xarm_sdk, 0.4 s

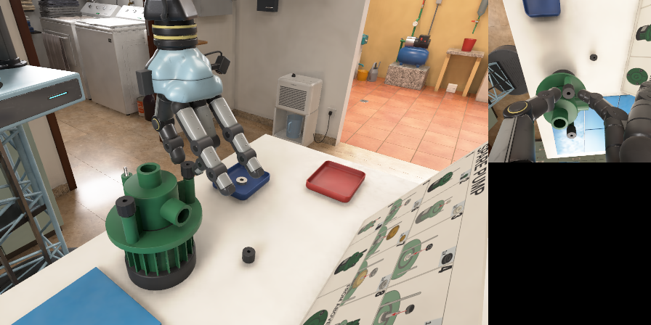R 661 -28 215, 4 -1 -100, 93 -37 4, 30, tips 0 -28 176, 30 123 158, 0 25 178, -30 123 159. Base. Camera 896 -412 467, -29 81 -51, 94 35 3
arm.set_servo_cartesian([661.2, -27.9, 214.5, 177.7, -0.1, 68.1])
arm.set_gripper_position(167)
arm.move_thumb(0.0, -27.7, 176.0)
arm.move_index(30.3, 123.1, 158.5)
arm.move_middle(0.0, 25.4, 178.1)
arm.move_ring(-30.3, 122.8, 158.8)
base.move(0.0, 0.0, 0.0)

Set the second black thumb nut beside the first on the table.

arm.set_servo_cartesian([660.0, -27.9, 214.2, 173.7, 0.4, 30.6])
arm.move_thumb(0.0, -27.4, 176.1)
arm.move_index(30.3, 125.0, 156.7)
arm.move_ring(-30.3, 125.4, 156.2)
